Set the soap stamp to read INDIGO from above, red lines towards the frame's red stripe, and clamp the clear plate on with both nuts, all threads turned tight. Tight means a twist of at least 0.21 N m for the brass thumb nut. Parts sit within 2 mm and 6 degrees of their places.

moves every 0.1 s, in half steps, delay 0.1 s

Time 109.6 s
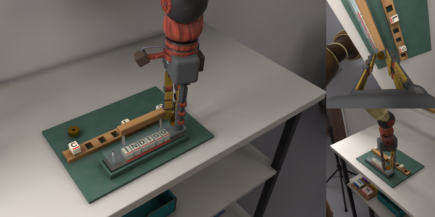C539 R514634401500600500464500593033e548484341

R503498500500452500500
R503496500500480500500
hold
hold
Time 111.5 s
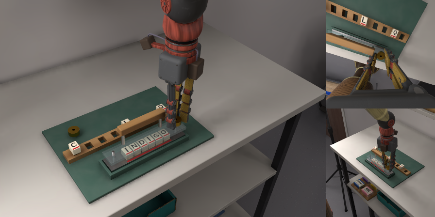C539 R514634401500600500559500581026e548485342

R503498497500510500500
R504498499500482500500
R503496500500442500500
R503496500500406500500
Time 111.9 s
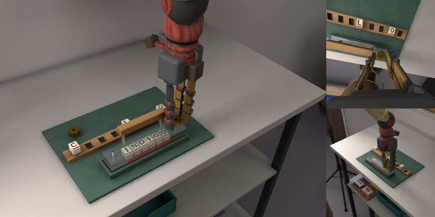C539 R514634401500600500559500581033e548485341

R501496499500388500500
R501496499500386500500
R503496500500386500500
R503496500500390500490
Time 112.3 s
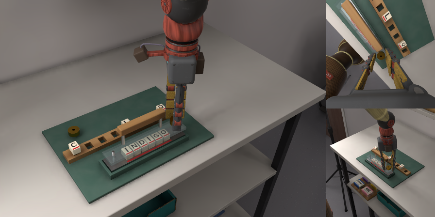C539 R514634401500600500484500599033e548485341

R503498500500420500500
R501498499500454500500
R501498499500490500500
R501496499501518501500
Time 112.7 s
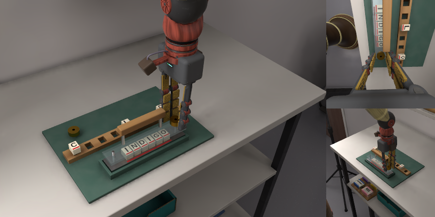C539 R514634401500600500439501579032e548485342

R503496500501558501500
R503496500500594500500
R503496500500612500500
R504496499500616500496
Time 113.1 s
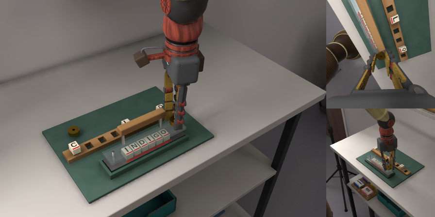C539 R514634401500600500483500599026e548485341

R504496499500616500500
R504496499500608500510
R504496499500580500507
R503496497500546500500
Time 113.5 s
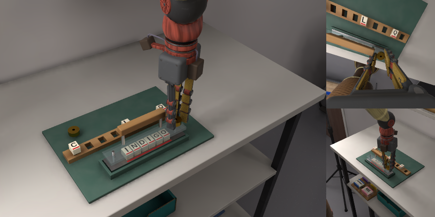C539 R514634401500600500558500581025e548485341

R503496497500512500500
R501496499500482500500
R503498500500440500500
R503498500500404500500
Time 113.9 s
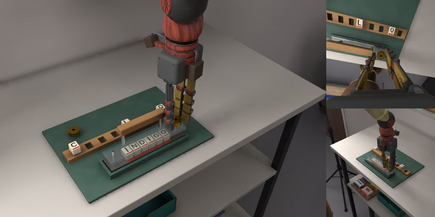C539 R514634401500600500560500580033e548485341

R503498500500388500500
R501496499500386500500
R501496499500386500500
R503496500500390500490
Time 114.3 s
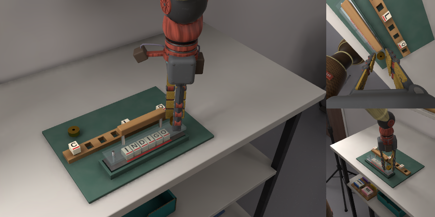C539 R514634401500600500484500599033e548485341

R503496500500420500500
R503498500500454500500
R501498499500490500500
R503498497500518500500
